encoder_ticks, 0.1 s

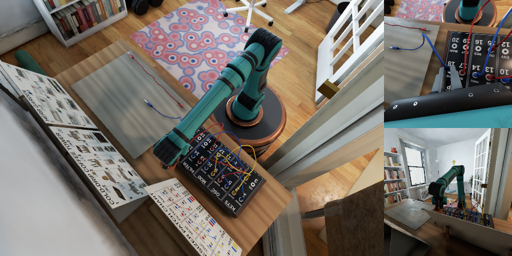R joints 5 14 93 -12 106 -20, 668 -98 139, -55 -16 -82, -27 96 -1, 12. Base. Camera 1005 149 1113, -39 -23 -89, -60 79 6
2104,2212,3102,1909,3249,1820,12,0,0,2048

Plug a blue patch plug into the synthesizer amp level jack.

2105,2215,3112,1910,3236,1822,0,0,0,2048
